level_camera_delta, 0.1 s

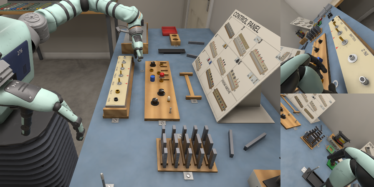R -162 261 245, -1 100 0, 100 1 -1, 81, tips 13 -10 103, 18 89 104, 3 90 105. L -18 416 840, 0 100 -4, -32 4 95, 17, tips 14 -18 91, 14 -60 91, 6 -37 62. Base. Camera 457, -1 59 81, 100 1 0

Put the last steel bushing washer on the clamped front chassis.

R500500500500500500500 L516523493499517499501t500500499i500500500m500500500 B500500500
